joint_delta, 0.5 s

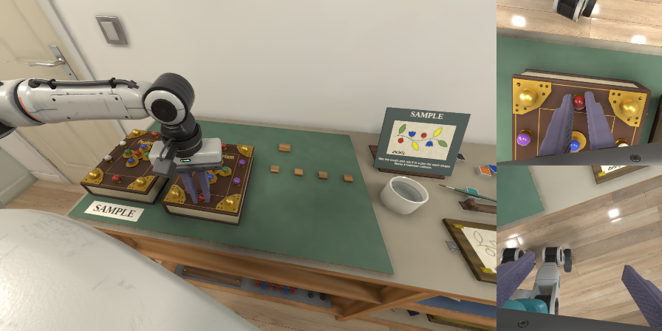R joints 152 67 -116 118 -54 108 -119, 310 -310 295, 0 0 -100, -17 -98 0, 128. L joints 91 69 -89 133 91 -91 -85, 330 266 84, 0 0 -100, -53 85 0, 18. Torso joints 328. Base. Head 27 46. Camera 140 36 478, 62 32 -72, 46 -89 0

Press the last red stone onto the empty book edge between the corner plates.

R500500500499500501500500 L501498504499505496500482 B500500500
